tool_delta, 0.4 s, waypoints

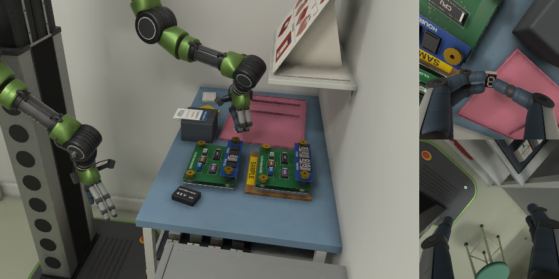R -315 782 917, 23 96 -17, 60 -28 -75, 126, tips 0 -75 146, 12 74 147, -12 74 147. L 106 637 1149, 3 100 0, -33 1 95, 9, tips 0 14 129, 12 -13 131, -12 -13 130. Base. Camera 1503, 1 51 86, 100 -2 0

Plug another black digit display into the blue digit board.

R500500500500500500500i500500500m500500500 L554400485498502552491t500493496i500506497m500506497 B500500500
